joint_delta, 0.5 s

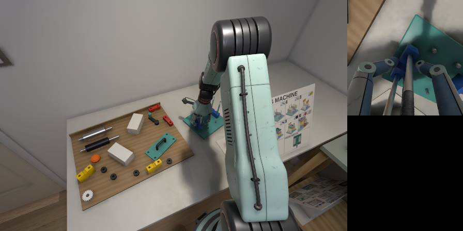R joints 37 39 100 14 39 41, 389 -291 43, 0 9 -100, 0 -100 -9, 14, tips 0 -22 147, 7 9 143, -6 9 143. Torso joints 273. Base. Head -39 48. Camera 34 160 721, 52 -42 -74, -63 -78 0

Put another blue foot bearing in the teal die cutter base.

R500502500502497499521t500490499i515505502m484506502 B500500500 E501500
